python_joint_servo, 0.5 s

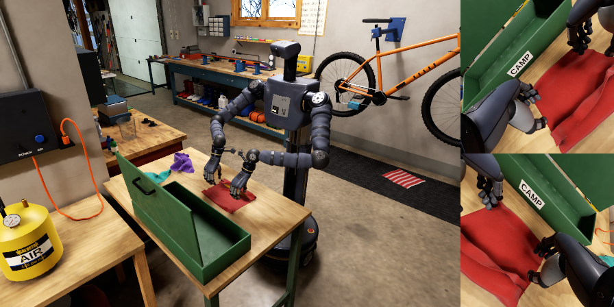R joints 48 28 -64 92 36 -73 46, 553 -83 69, -18 -1 -98, 96 21 -17, 38, tips 15 20 124, 21 74 126, 4 73 125, -13 74 122, -28 76 109. L joints 49 31 -66 95 38 -71 47, 547 98 70, -18 0 -98, -96 20 17, 39, tips 15 -20 124, 21 -74 125, 4 -74 126, -13 -74 122, -28 -77 109. Torso joints 766. Base. Camera 1371 953 926, -59 -66 -46, -74 68 -2
right.servo_j([0.836, 0.484, -1.124, 1.611, 0.630, -1.274, 0.796])
right.gripper.move(0.038)
right.move_thumb(0.015, 0.020, 0.124)
right.move_index(0.021, 0.074, 0.126)
right.move_middle(0.004, 0.073, 0.125)
right.move_ring(-0.013, 0.074, 0.122)
right.move_little(-0.028, 0.076, 0.109)
left.servo_j([0.852, 0.545, -1.160, 1.654, 0.661, -1.247, 0.822])
left.gripper.move(0.039)
left.move_thumb(0.015, -0.020, 0.124)
left.move_index(0.021, -0.074, 0.125)
left.move_middle(0.004, -0.074, 0.126)
left.move_ring(-0.013, -0.074, 0.122)
left.move_little(-0.028, -0.077, 0.109)
torso.move(0.766)
base.move(0.000, 0.000, 0.000)

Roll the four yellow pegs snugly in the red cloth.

right.servo_j([0.827, 0.496, -1.119, 1.621, 0.610, -1.245, 0.801])
right.gripper.move(0.039)
right.move_thumb(0.015, 0.021, 0.124)
right.move_middle(0.004, 0.074, 0.125)
right.move_ring(-0.013, 0.075, 0.122)
left.servo_j([0.844, 0.552, -1.158, 1.659, 0.630, -1.220, 0.829])
left.move_middle(0.004, -0.073, 0.126)
left.move_ring(-0.013, -0.075, 0.122)
left.move_little(-0.027, -0.076, 0.109)
